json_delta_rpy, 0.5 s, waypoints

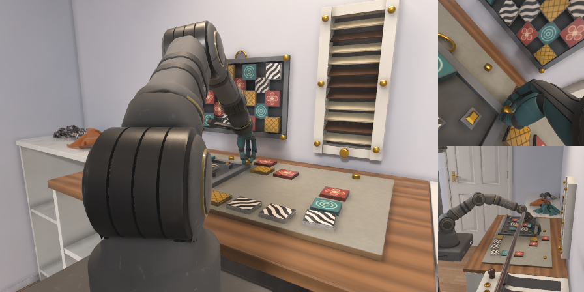R 648 209 39, 1 0 -100, 100 0 1, 13, tips 13 25 104, 17 50 105, 3 51 105. Base. Camera -126 -198 270, 82 54 -21, 55 -84 -1

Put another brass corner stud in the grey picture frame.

{"arm": {"position": {"x": 1.6, "y": -5.1, "z": 18.3}, "rotation": {"roll": 0.0, "pitch": -0.2, "yaw": 0.9}, "grip": 0.23, "thumb": {"thumb_x": -0.1, "thumb_y": -2.9, "thumb_z": 0.1}, "index": {"index_x": 0.1, "index_y": 2.8, "index_z": 0.2}, "middle": {"middle_x": 0.2, "middle_y": 2.9, "middle_z": 0.3}}, "base": {"forward": 0.0, "left": -0.3, "turn_left": 0.0}}
